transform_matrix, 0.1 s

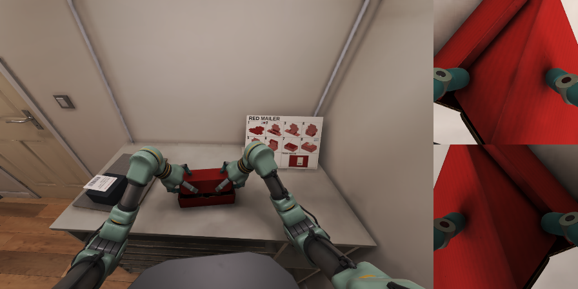R 508 -79 111, 26 40 -88, -93 -15 -34, 81, tips 0 -50 146, 41 22 147, -42 26 147. L 508 85 111, 26 -40 -88, 93 -15 34, 81, tips 0 49 146, 41 -22 147, -42 -27 146. Base. Camera 108 -7 634, 79 -7 -61, -9 -100 0
right matrix: 0.269 -0.927 0.260 0.508 -0.903 -0.149 0.403 -0.079 -0.335 -0.343 -0.877 0.111; gripper: 0.081; thumb: 0.000 -0.050 0.146; index: 0.041 0.022 0.147; middle: -0.042 0.026 0.147
left matrix: 0.269 0.929 0.255 0.508 0.902 -0.150 -0.405 0.085 -0.338 0.339 -0.878 0.111; gripper: 0.081; thumb: 0.000 0.049 0.146; index: 0.041 -0.022 0.147; middle: -0.042 -0.027 0.146
base: 0.000 0.000 0.000

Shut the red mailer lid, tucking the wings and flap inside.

right matrix: 0.294 -0.943 0.160 0.509 -0.935 -0.249 0.252 -0.073 -0.197 -0.223 -0.955 0.102; gripper: 0.083; thumb: 0.000 -0.047 0.146; index: 0.045 0.030 0.147; middle: -0.041 0.022 0.147
left matrix: 0.302 0.941 0.151 0.509 0.932 -0.258 -0.253 0.080 -0.199 0.217 -0.956 0.102; gripper: 0.083; thumb: 0.000 0.048 0.146; index: 0.045 -0.029 0.148; middle: -0.041 -0.021 0.147
